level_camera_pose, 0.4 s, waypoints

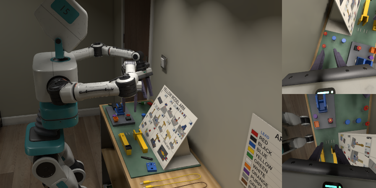R -44 750 1479, 0 100 0, 100 0 3, 50. L 68 760 1705, 28 92 -26, -75 4 -66, 40. Base. Camera 1706, 1 40 91, 100 -3 0
R489687620500600500600500503050 L517690676528592474425504434040 B500500500

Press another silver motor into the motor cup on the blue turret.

L518694672533588465427500431040
